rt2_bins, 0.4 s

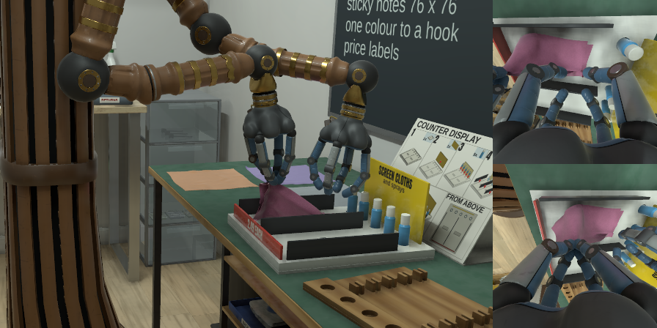R 406 -189 145, 17 -3 -98, 68 -72 14, 0, tips 0 -10 179, 8 0 182, -1 9 181, -12 2 180. L 558 -211 116, -21 -2 -98, 70 69 -16, 50, tips 0 35 179, 34 0 179, 0 -35 179, -34 0 179. Base. Camera -239 -1674 548, 35 91 -23, 94 -35 4

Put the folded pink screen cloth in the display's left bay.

0 128 131 129 129 127 128 255 128 128 128 128 128 128 128 128 128 128 128 128 122 127 128 126 134 128 189 128 128 128 128 128 128 128 128 128 128 128 128 128 128 128
